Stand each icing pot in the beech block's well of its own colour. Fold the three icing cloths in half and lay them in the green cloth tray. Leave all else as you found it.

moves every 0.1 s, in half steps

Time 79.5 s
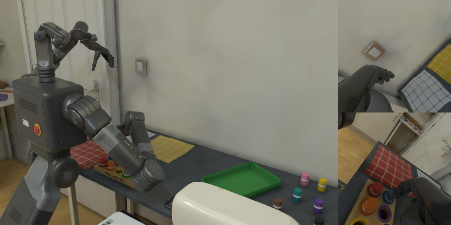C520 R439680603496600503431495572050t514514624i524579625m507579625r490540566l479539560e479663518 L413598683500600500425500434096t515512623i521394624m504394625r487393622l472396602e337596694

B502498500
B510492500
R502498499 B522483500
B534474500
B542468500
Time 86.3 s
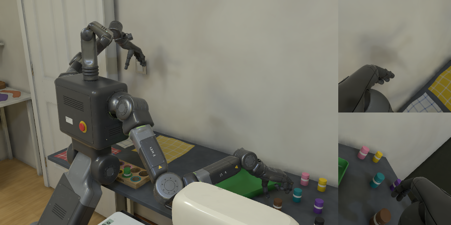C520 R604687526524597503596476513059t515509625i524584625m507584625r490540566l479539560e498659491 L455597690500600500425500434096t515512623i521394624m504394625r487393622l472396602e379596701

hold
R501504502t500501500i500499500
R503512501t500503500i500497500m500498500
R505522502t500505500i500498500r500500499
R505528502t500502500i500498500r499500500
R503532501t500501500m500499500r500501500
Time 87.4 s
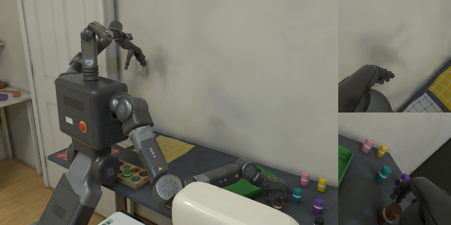C520 R605697526524597503596475513045t515517624i524578625m507578625r490540565l478539559e497662494 L455597690500600500425500434096t515512623i521394624m504394625r487393622l472396602e379596701

hold
Rt500499500
Rt500503500i500497500m500497500
Rt500505500i500495500m500495500
Rt500505500i500495500m500495500
Rt500504500i500495500m500495500
Rt500504500i500495500m500495500
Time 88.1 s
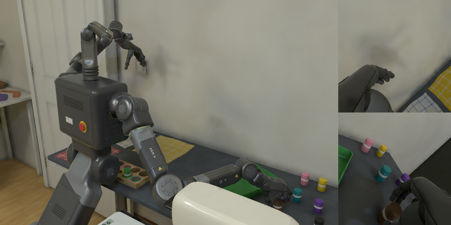C520 R605697526524597503596476513037t515520625i524573625m507573625r490540566l478539560e497662493 L455597690500600500425500434096t515512623i521394624m504394625r487393622l472396602e379596701

Rt500504500i500495500m500495500
Rt500504500i500495500m500495500
Rt500505500i500495500m500495500
Rt499500500i500495500m500499500
R499498503i500497500
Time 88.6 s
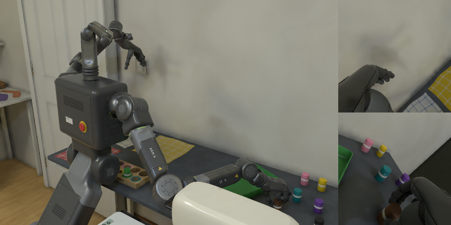C520 R605697526524597503596475513028t515524625i524566626m507568626r490540566l478539560e497662493 L455597690500600500425500434096t515512623i521394624m504394625r487393622l472396602e379596701

Rt500508498i499497499m500496498r500500499l501500499
Rt501516496i499496498m499493497r500500497l501500497
hold
Rt501513497i500495499r500500497l501500497
Rr500500497l501500497
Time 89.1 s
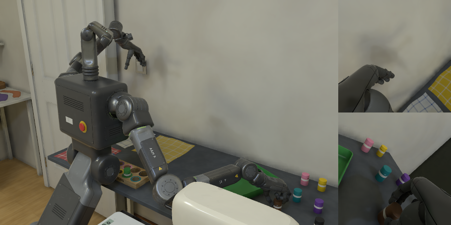C520 R605697526524597503596476513025t515525624i524565625m506567625r490540563l479539557e497662494 L455597690500600500425500434096t515512623i521394624m504394625r487393622l472396602e379596701

Ri499495499r500500497
Rr500500497l500500498
R498494501r500500497l500500498
R496484501
R497472503r500501497l500501498
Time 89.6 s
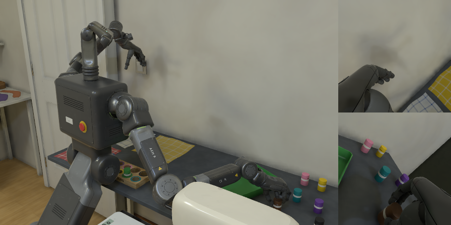C520 R605695526524597503596476513025t515525624i523564625m506567625r491540559l479539553e497662493 L455597690500600500425500434096t515512623i521394624m504394625r487393622l472396602e379596701

R495456504
R491442505
R487436517500494500500e507478483
R481442536500488500500r499501499l500501499e509476484
R478460563500478500500
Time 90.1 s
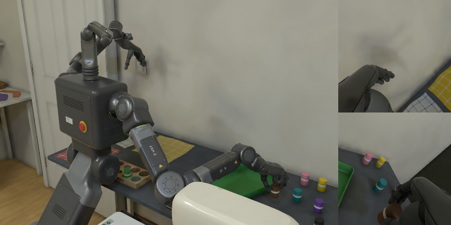C520 R602681531524597505595475518025t515525624i523564625m506567625r490541557l479541552e499658490 L455597690500600500425500434096t515512623i521394624m504394625r487393622l472396602e379596701

R473482586500470500500
R470492597500464500500m501494499r500502499l500501499
R471494599500462500500
R471496599500464500500t501514496m500493498
R471496599502464499500t501516496i499494498m500492497
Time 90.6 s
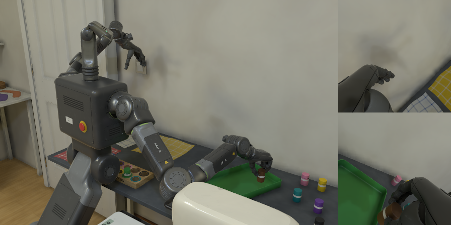C520 R595680554522597511586476545025t515525624i523564625m506567625r490543556l478542550e504655491 L455597690500600500425500434096t515512623i521394624m504394625r487393622l472396602e379596701

R471494599502464499500t501514497i499495499
R470494597500464500500t501515496i499494498
R470494595500462500500t501517496i499493498m500491497
R467496586501464502500
R462496568503464501500
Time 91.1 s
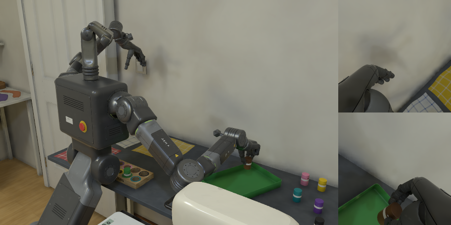C520 R587679580517597517566476571025t515526624i524564625m507567625r490543556l478542550e514650495 L455598690500600500425500434096t515512623i521394624m504394625r487393622l472396602e379596701

R460496548502464499500
R456498537502464499500
R454496533502464499500
R454498531500464500500t501514496i499495498m499493497
R454498531500464500500t500513497i499496499m500493498
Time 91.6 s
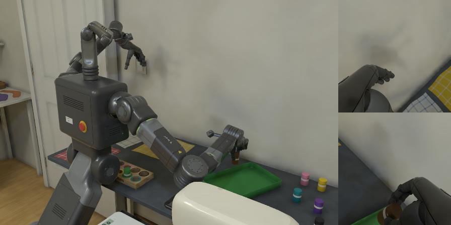C520 R574679592510597523536475590025t515526624i524564625m506567625r490543556l478542550e517647496 L455597690500600500425500434096t515512623i521394624m504394625r487393622l472396602e379596701

R454496533501462502500t500512497m500494498
R454498533501462502500
R454498533500464500500m500493498
R454498531500464500500
R454496531500464500500
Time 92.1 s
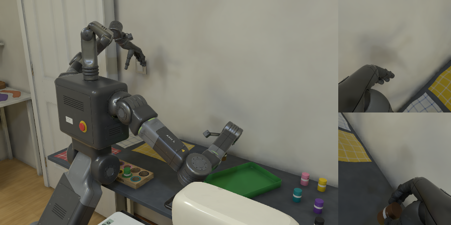C520 R561679600501597524503476597025t515526624i523565625m507567625r490543556l478542550e520648500 L455598690500600500425500434096t515512623i521394624m504394625r487393622l472396602e379596701

R457498530501468502500
R473498520501480502500
hold
hold
hold
hold
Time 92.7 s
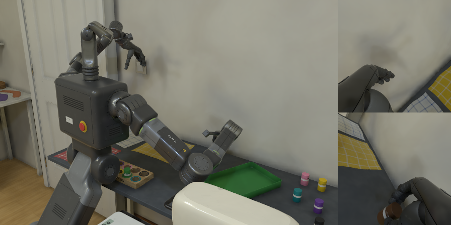C520 R557679604497597525491475596025t515526624i523565625m507567625r490543556l478542550e522649504 L455598690500600500425500434096t515512623i521394624m504394625r487393622l472396602e379596701

hold
R499500498
hold
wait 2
R479496514499484498500
R461496527499470498500
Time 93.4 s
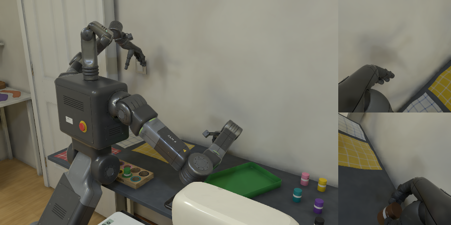C520 R555679604497597524487475596025t515526624i523565625m507567625r490543556l478542550e522650505 L455597690500600500425500434096t515512623i521394624m504394625r487393622l472396602e379596701

R452498532500464500500
R449498531501464502500
R440498521500464500500
R427498509500464500500
R415496498500464500500
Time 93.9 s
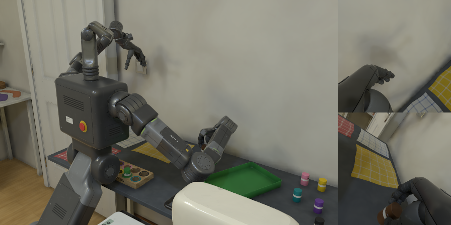C520 R540680610489597522456476586025t515526624i523565625m507567625r490543556l478542550e524653513 L455598691500600500425500434096t515512623i521394624m504394625r487393622l472396602e379596701

R409496494500464500500
R404498491500462500500
R404498491501464502500t501512497
R406496491501464502500
R406498491500464500500
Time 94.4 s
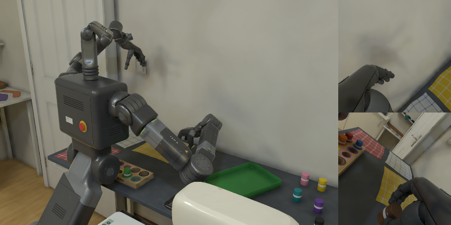C520 R517679608483597518432475569025t515526624i523565625m507567625r490543556l478542550e523655514 L455598691500600500425500434096t515512623i521394624m504394625r487393622l472396602e379596701

R406498491500464500500t501513496i499494498m499492497
R406496493501464502500t500512497i499495498
R406496491501464502500i499495499m500493498
R404498491498464501500i500496499
R406498491498464501500t501514497i499495499m500493498
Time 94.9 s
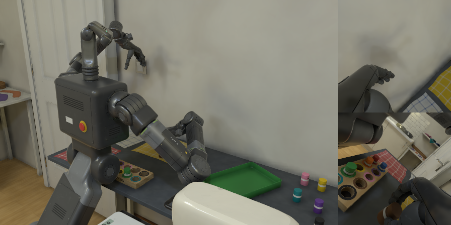C520 R489679605478597510411476540025t515526624i524564625m506567625r490543556l478542550e522660521 L454598691500600500425500434096t515512623i521394624m504394625r487393622l472396602e379596701

R407498488501464502500t500513497
R411498480501464502500t500511498i499496499
R415500470500464500500t500512497
R429508466500470500500t501514496i499494498m500492497
R444518467500476500500t501516496m500491497
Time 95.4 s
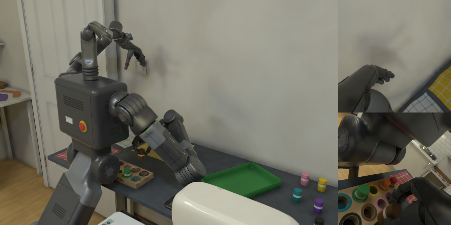C520 R466680599476597503403476509025t515526624i523564625m506567625r490543556l478542550e519666530 L454598691500600500425500434096t515512623i521394624m504394625r487393622l472396602e379596701

R464528475501484502500t500514496m500492497
R480534486501492502500t500511497i500496499m500493498
R494530494
R499522496
R499510498500500500500
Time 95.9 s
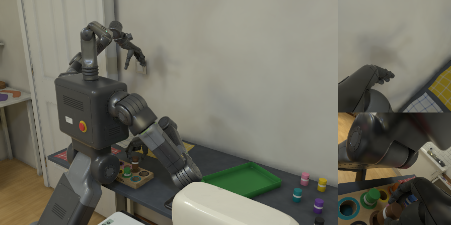C520 R460688595475597501403475502025t515525624i524564625m506567625r490543556l478542550e516669527 L454598691500600500425500434096t515512623i521394624m504394625r487393622l472396602e379596701

R500502500
hold
hold
hold
R499502498503500497500
R499506496506500494500
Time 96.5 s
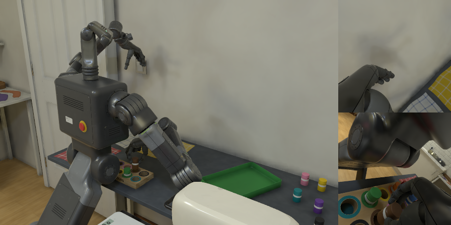C520 R460688595476597502403476501025t515525624i524564625m506567625r490543556l478542550e515669527 L454598691500600500425500434096t515512623i521394624m504394625r487393622l472396602e379596701

R496508495508500493500
R497510497506500494500
R499510498
R499508498
R502508499
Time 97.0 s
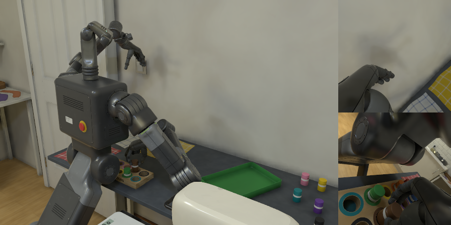C520 R460691595480598505402480501025t515525624i524564625m506567625r490543556l478542550e515669525 L454598691500600500425500434096t515512623i521394624m504394625r487393622l472396602e379596701

R502508499
R500508500
R500508500
R500508500
R499508498
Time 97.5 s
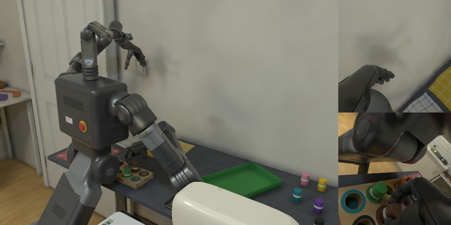C520 R460694595480598505402480501025t515525624i524564625m506567625r490543556l478542550e514669524 L454598691500600500425500434096t515512623i521394624m504394625r487393622l472396602e379596701

R499506498
R500506500
R500508500
R500508500
R502508499
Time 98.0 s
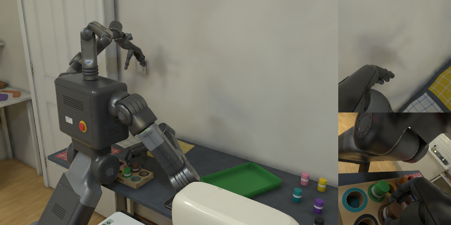C520 R460696595480598506402480501025t515526624i524564625m506567625r490543556l478542550e513669524 L454598691500600500425500434096t515512623i521394624m504394625r487393622l472396602e379596701

R500498500t500513497i499495499m500492497
Rt500514497
R500498500
Rt501514497
hold
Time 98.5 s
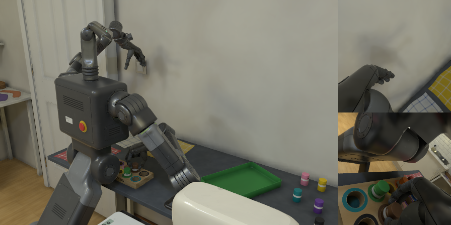C520 R460696595480598505402480501024t515526624i524564625m506567625r490543556l478542550e514669524 L454598691500600500425500434096t515512623i521394624m504394625r487393622l472396602e379596701

hold
Rt500513497
Rt500506499i499498499m500497499
Rt500499500i500501500m500501500
Rt500499500
Rt500498500i500502500m500502500
Rt500498500i500502500m500502500
Rt500496500i500504500m500504500
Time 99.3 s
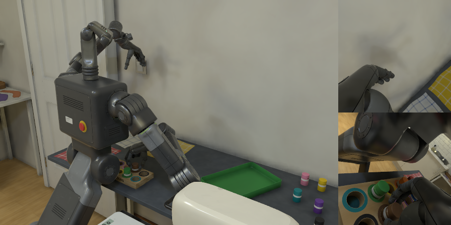C520 R460696595480598505402480501029t515523624i524566625m506570626r490543556l478542550e514669524 L454598691500600500425500434096t515512623i521394624m504394625r487393622l472396602e379596701

Rt500495500i500508500m500505500r500498504l500498504
Rt500497500r500499504l500499503
Rr500498507l501498506
Rr500500504l501499503
Rr500500504l500500502
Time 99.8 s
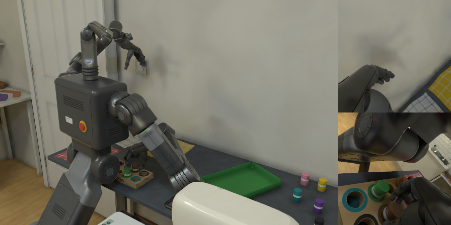C520 R460696595480598505402480501040t515519624i524574625m506574626r490541562l479539556e514669524 L454598691500600500425500434096t515512623i521394624m504394625r487393622l472396602e379596701

Rr500500502l500500502
Rr500500502l501499502
Rl501499503
Rr500499501
R500490500r500499501
R500478500t500499500i500501500m500501500r500499501
R504464501
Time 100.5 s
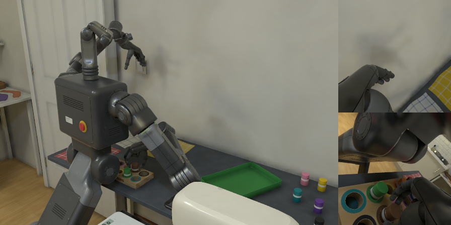C520 R460694595480598505402480501040t515519624i524574625m506575626r490540566l479539560e514669524 L454598691500600500425500434096t515512623i521394624m504394625r487393622l472396602e379596701

R510452505499502503500
R529452517497512503500t500497500i500503500m500503500
R552462533496524506500t500499500i500501500m500501500
R573474538494532508500t500496500i500504500m500504499
R585480536496534506500t500499500i500501500m500500499
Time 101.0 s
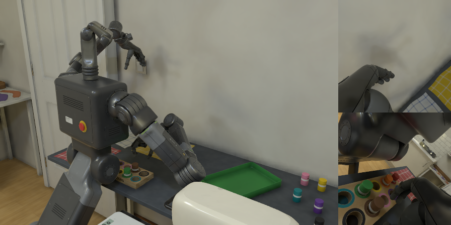C520 R468684600478597506404477513044t515517624i524576625m506577626r490540566l479539560e519665526 L454598691500600500425500434096t515512623i521394624m504394625r487393622l472396602e379596701

R594488526497536503500t500496500i500504500m500503500
R598492519499538503500t500499500i500501500m500501500
R599496512500540500500t500497500i500503500m500503500
R599496510501538497500t500499500i500501500m500501500
R597496511501538497500t500497500i500502500m500502500
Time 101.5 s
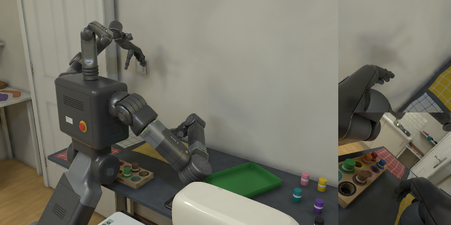C520 R496681606478597513416475548052t515513624i524580625m506581625r490540566l479539560e523658517 L454598691500600500425500434096t515512623i521394624m504394625r487393622l472396602e379596701

R598496512500538500500t500499500i500501500m500501500
R598494512500538500500t500498500i500502500m500502500
R598494512500538500500i500501500m500501500
R597496511499538498500t500498500i500502500m500502500
R597496511499538498500t500499500i500501500m500501500
